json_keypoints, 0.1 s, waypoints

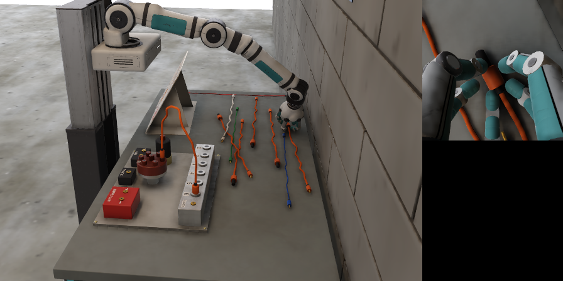R 736 182 14, -6 55 -83, 8 -83 -56, 32, tips 0 -23 147, 24 -8 147, 15 19 146, -14 20 146, -23 -8 147. Base. Camera 574 -1766 832, -9 90 -42, 100 10 0
{"arm": {"points": [743.2, 115.7, 113.3, 733.8, 203.8, 28.2, 738.0, 160.8, -0.8], "thumb": [0.0, -23.3, 146.7], "index": [23.7, -7.9, 146.6], "middle": [14.7, 19.5, 146.0], "ring": [-14.4, 19.7, 146.1], "little": [-23.4, -7.7, 146.6]}, "base": [0.0, 0.0, 0.000]}

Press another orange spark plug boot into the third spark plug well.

{"arm": {"points": [743.4, 113.7, 111.3, 734.4, 197.6, 23.4, 737.8, 163.1, 0.0], "thumb": [0.0, -16.8, 146.7], "index": [17.5, -5.5, 146.6], "middle": [11.1, 15.4, 146.5], "ring": [-11.4, 15.6, 146.7], "little": [-17.2, -5.4, 146.6]}, "base": [0.5, 0.2, 0.000]}
